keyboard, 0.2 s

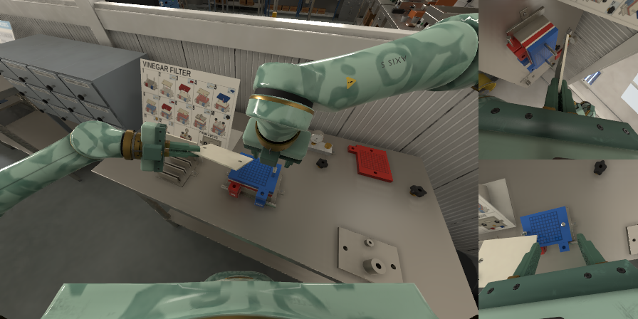R 79 303 241, 13 94 32, 93 0 -37, 66. L -117 320 277, 92 35 17, 21 -83 52, 4. Base. Head 0 52. Camera 511, 0 79 61, 100 0 0

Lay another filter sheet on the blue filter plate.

L> d47 f17 s2 i13 q2 l4 x4
